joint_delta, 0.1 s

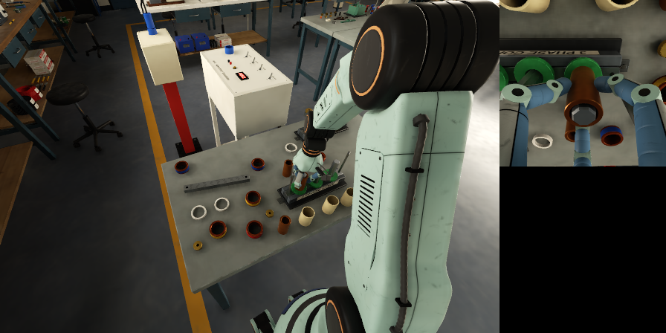R joints 26 23 116 6 35 -91, 379 -188 98, 0 1 -100, 50 87 1, 31, tips 0 -23 145, 21 11 145, -20 11 145. Torso joints 282. Base. Camera 43 178 709, 59 -27 -76, -42 -91 0

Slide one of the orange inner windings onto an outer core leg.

R500499501500499500485t500503499i492497497m506496497 B500500500
